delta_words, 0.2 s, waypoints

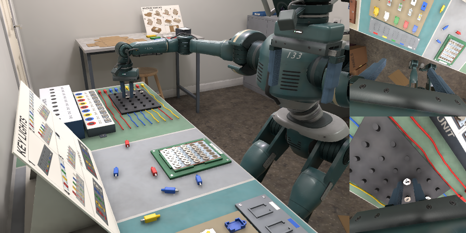R -228 473 1306, 0 100 1, -99 0 15, 26. L 233 193 553, 0 100 0, -54 0 84, 110. Base. Camera 501, -1 41 91, 100 3 0

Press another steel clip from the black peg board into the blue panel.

R right 0 tipaway 0 close 26 L left 1 down 1 B500500500
